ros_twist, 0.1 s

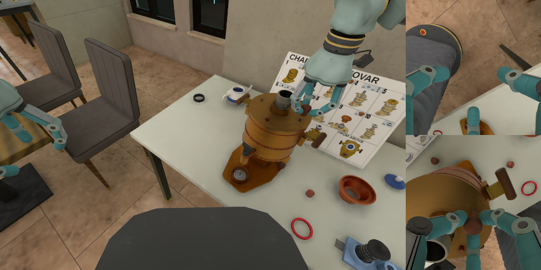R 464 -274 273, 0 0 -100, -95 30 0, 18, tips 0 -17 146, 15 9 146, -15 9 146. L 314 308 309, 0 0 -100, 70 72 0, 68, tips 0 42 146, 36 -21 146, -36 -21 147. Base. Camera 104 -1 571, 67 -1 -74, -2 -100 0

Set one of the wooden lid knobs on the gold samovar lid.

right_twist: {linear: {x: -0.005, y: 0.001, z: -0.034}, angular: {x: 0.08, y: -0.03, z: 0.00}}
right_gripper: {position: 0.004}
right_thumb: {thumb_x: 0.000, thumb_y: 0.000, thumb_z: 0.000}
right_index: {index_x: 0.000, index_y: 0.000, index_z: 0.000}
right_middle: {middle_x: 0.000, middle_y: 0.000, middle_z: 0.000}
left_twist: {linear: {x: 0.000, y: 0.000, z: 0.000}, angular: {x: 0.00, y: 0.00, z: 0.00}}
left_gripper: {position: 0.068}
left_thumb: {thumb_x: 0.000, thumb_y: 0.000, thumb_z: 0.000}
left_index: {index_x: 0.000, index_y: 0.000, index_z: 0.000}
left_middle: {middle_x: 0.000, middle_y: 0.000, middle_z: 0.000}
cmd_vel: {linear: {x: 0.000, y: 0.000}, angular: {z: 0.00}}
